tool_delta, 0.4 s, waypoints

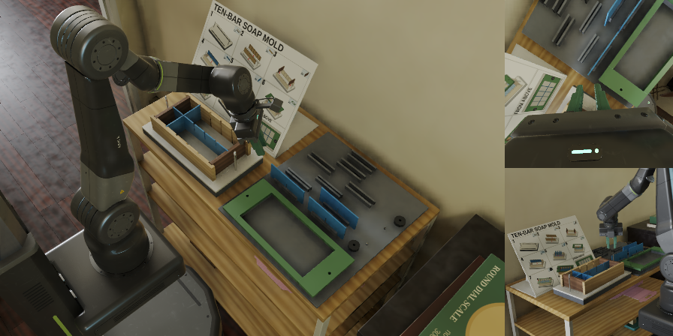R 18 975 854, 31 95 -5, -15 0 -99, 21. Base. Camera 1824, 0 78 63, 100 0 0

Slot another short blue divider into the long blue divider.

R621555554483503549500
